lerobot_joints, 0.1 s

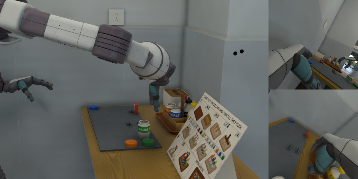R joints 79 73 -84 94 111 -34 -48, 674 -425 135, 11 5 -99, 64 76 11, 60, tips 21 17 153, 34 98 155, 9 98 155. L joints -27 31 -5 133 83 -9 -2, 372 115 136, 35 -85 -38, -92 -25 -29, 119, tips 21 14 152, 30 -130 154, 6 -130 154. Torso joints 532. Base. Camera -662 -1641 672, 68 69 -25, 72 -70 2
{"right_j1.pos": 78.9, "right_j2.pos": 73.0, "right_j3.pos": -84.4, "right_j4.pos": 93.6, "right_j5.pos": 111.1, "right_j6.pos": -34.4, "right_j7.pos": -48.3, "right_grip.pos": 51, "right_thumb_x.pos": 21.2, "right_thumb_y.pos": 17.2, "right_thumb_z.pos": 153.4, "right_index_x.pos": 34.0, "right_index_y.pos": 97.7, "right_index_z.pos": 155.0, "right_middle_x.pos": 9.2, "right_middle_y.pos": 98.0, "right_middle_z.pos": 155.0, "left_j1.pos": -26.8, "left_j2.pos": 30.9, "left_j3.pos": -5.3, "left_j4.pos": 133.5, "left_j5.pos": 82.5, "left_j6.pos": -8.9, "left_j7.pos": -2.3, "left_grip.pos": 100, "left_thumb_x.pos": 21.4, "left_thumb_y.pos": 13.6, "left_thumb_z.pos": 151.9, "left_index_x.pos": 29.9, "left_index_y.pos": -129.7, "left_index_z.pos": 153.6, "left_middle_x.pos": 5.8, "left_middle_y.pos": -130.2, "left_middle_z.pos": 154.5, "t1.pos": 531.9, "forward.pos": 0.0, "left.pos": 0.0, "turn_left.pos": 0.0}

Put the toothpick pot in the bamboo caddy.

{"right_j1.pos": 74.6, "right_j2.pos": 79.1, "right_j3.pos": -82.0, "right_j4.pos": 98.5, "right_j5.pos": 117.4, "right_j6.pos": -34.9, "right_j7.pos": -58.1, "right_grip.pos": 51, "right_thumb_x.pos": 21.2, "right_thumb_y.pos": 17.4, "right_thumb_z.pos": 153.5, "right_index_x.pos": 33.9, "right_index_y.pos": 97.6, "right_index_z.pos": 155.0, "right_middle_x.pos": 9.1, "right_middle_y.pos": 98.1, "right_middle_z.pos": 155.0, "left_j1.pos": -26.9, "left_j2.pos": 30.9, "left_j3.pos": -5.3, "left_j4.pos": 133.5, "left_j5.pos": 82.4, "left_j6.pos": -8.9, "left_j7.pos": -2.2, "left_grip.pos": 100, "left_thumb_x.pos": 21.4, "left_thumb_y.pos": 13.5, "left_thumb_z.pos": 151.9, "left_index_x.pos": 29.9, "left_index_y.pos": -129.6, "left_index_z.pos": 153.6, "left_middle_x.pos": 5.8, "left_middle_y.pos": -130.1, "left_middle_z.pos": 154.5, "t1.pos": 531.9, "forward.pos": -0.1, "left.pos": -0.1, "turn_left.pos": 0.0}
